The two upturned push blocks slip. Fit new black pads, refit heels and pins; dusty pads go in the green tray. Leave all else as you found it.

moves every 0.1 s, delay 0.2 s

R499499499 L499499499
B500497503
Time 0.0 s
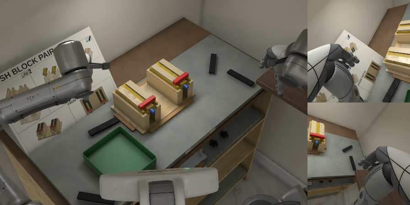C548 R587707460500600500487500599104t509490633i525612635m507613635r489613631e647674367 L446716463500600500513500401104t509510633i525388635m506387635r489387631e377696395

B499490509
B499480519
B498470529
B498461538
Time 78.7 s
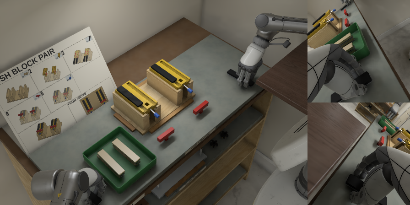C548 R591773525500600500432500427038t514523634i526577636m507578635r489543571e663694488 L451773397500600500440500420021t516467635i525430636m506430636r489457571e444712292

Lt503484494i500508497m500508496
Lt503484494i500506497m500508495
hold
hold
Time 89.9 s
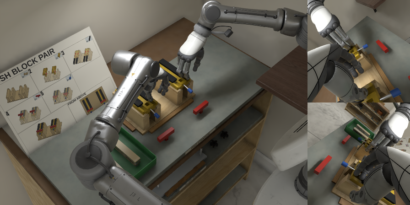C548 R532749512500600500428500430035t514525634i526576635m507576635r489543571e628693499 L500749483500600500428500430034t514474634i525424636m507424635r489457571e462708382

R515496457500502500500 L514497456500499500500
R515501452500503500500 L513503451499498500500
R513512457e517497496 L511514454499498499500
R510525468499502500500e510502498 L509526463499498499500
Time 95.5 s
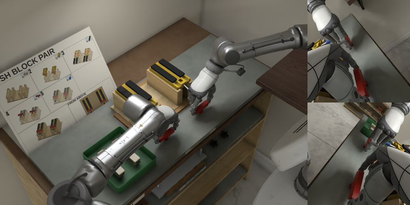C548 R541769487500600500424500435045t512508634i516591636m507547580r489543571e642696497 L508769455500600500430500428045t512491634i516408636m507453580r489457571e449720361

R500497498t501522498i501480497m500500497r500500497 L500498499t501480498i502521498m500500497r500500497
R500490498t501522498m500500497r500500497 L500491499t501480498m500500497r500500497
R499480499t501522498m500500497r500500497 L500481500t501480498i501520498m500500497r500500497
R497467501t501522498m500500497r500501497e496485499 L498467502t501480498m500500497r500499497
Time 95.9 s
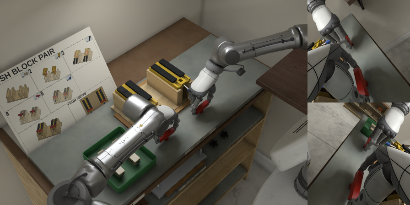C548 R541769487500600500424500435044t512508634i517589636m507547576r489543568e642696497 L508769455500600500430500428042t512489634i517409636m507453576r489457567e449720361

R494457504t501521498m500500497r500501497 L495456504500499500500t501480498m500500497r500499497
R492450506t501521498m500500497r500501497 L492449507t501480498m500500497r500499497
R488450510t501521498m500500497 L490450511500499500500t501480498m500499497r500499498e503469510
R481460516t501521498m500501497r500501498e489492501 L484460519t501480498e507475514
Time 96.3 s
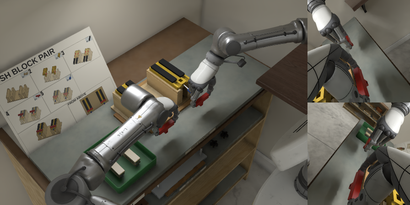C548 R540757488499600500424500435043t512509634i516589636m507547572r489544563e642690496 L508757457500600500431500428042t512489634i517409636m507453571r489456563e449713362

R474475523t501521498e468499506 L478474526t501480498r500498499e509485518
R468489528500500499500t501521498r499502499 L473489532500499500500t501480498m500499499e512495522
R467498528t501522498m500501499 L473497532t501480498
R476504520t501521498 L479504523t501480498
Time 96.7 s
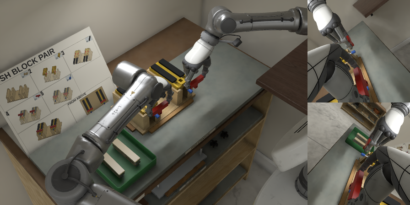C548 R533741494499600500424499435044t512509634i516589636m507548568r489545561e636687497 L501741464500600500431500427043t512489634i517409636m507452568r489454561e451703367

R487506512t501521498 L487506512t501480498
R495503504t501521498 L495504504t501480498
Rt501521498 Lt501480498
Rt501521498 L500500498t501480498
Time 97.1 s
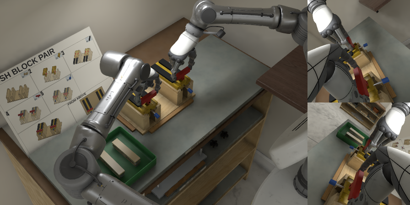C548 R523742503500600499424500434044t512509634i516589636m507549568r488547560e624689499 L493742474501600499432500427043t512489634i517409636m507451568r489453560e455703373

Rt501521498 Lt501480498
Rt501521498 Lt501480498
Rt501521498 Lt501480498
R500500498t501521498 L500500498501500500500t501480498
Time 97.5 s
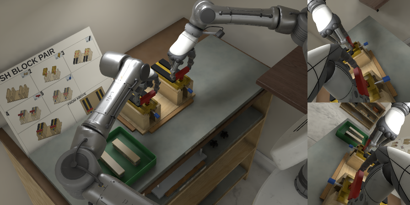C548 R522743504500600500424500435044t512509634i516589636m507549567r488547560e623690499 L492743475500600500432500427043t512489634i517409636m507451568r489453560e455704373

R500502498500501500500t501521498 L500501497502499501500t501480498
R500504498t501521498 L500503497503499501500t501480498
R500505498t501521498 L500504498502499500500t501480498
R500505498t501521498 L500505499t501480498
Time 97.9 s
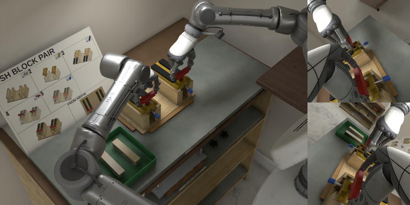C548 R522743504500600500424500435044t512509634i516589636m507549567r488547560e623690499 L492743475499600501432500427043t512489634i517409636m507451568r489453560e455704373

R500505498t501521498 L501505499t501480498
R500505499t501521498 L501505498t501480498
R500504499t501521498 L500505498t501480498
R500504498t501521498 L500505498t501480498
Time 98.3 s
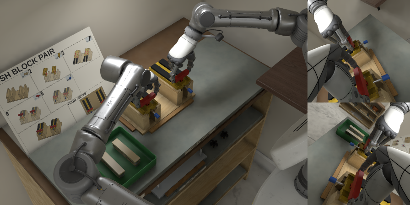C548 R522746504500600500424500435044t512509634i516589635m507549567r488547560e623691499 L492746475499600502433501426043t512489634i517409636m507451568r489453560e454706372

R500505498t501521498 L500505499t501480498
R500505498t501521498 L500504499t501480498
R500503499t501521498 L500503498t501480498
R500502499t500521498 L500502498t501480498
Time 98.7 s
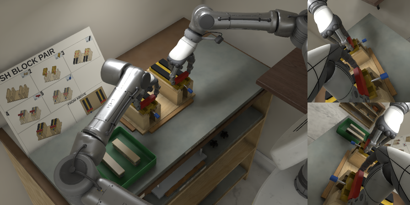C548 R522748504500600500424500435044t512509634i516589635m507549567r488547560e623692499 L492748475500600502433501426043t512489634i517409636m507451568r489453560e454707372

Rt500521498 Lt501480498
Rt500521498 Lt501480498
Rt500521498 Lt501480498
Rt500520499i502481498 Lt501481498i501519498
Rt500510500i501491500 Lt500491500i500509500
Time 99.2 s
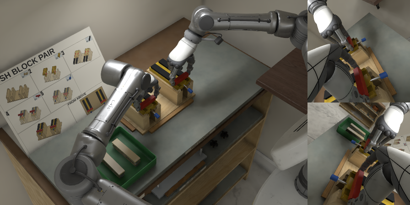C548 R522749504500600500424500435044t512509634i516589635m507549567r488547560e623693499 L492749475499600502433501426043t512489634i517409636m507451568r489453560e454708372

R501501498t500499500i499500500 L500501499t500501500i500500501
Ri499500500 Li500499500
Ri500501500
R503499496500499501500t500499500 L503499495500501500500t500501500i500500499
R509498491500497500500i501501500 L507498491499503500500t500501500i500499500
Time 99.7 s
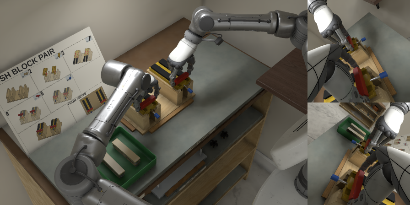C548 R522750504500600500424500435047t511507634i516591636m507549567r488547560e623693499 L492750475499600502433501426046t512491634i517407636m507451568r489453560e454708372

R518498486500496500500t499495500i500506500m500500501r500499501 L512498483499504500500t499505500i500494500m500500501r500501501
R526499484500495500500t499493500i500511500m500499506r500498505 L515499476499505500500t499507500i500492500m500501506r500502505
R533503486t499495500i499509500m500498508r501497507 L513503469499504499500i500494500m500502508r500503507e490502482
R537508489t500499500i500503500m500498508r501498507e531496494 L509507464i500498500m500502508r500502507
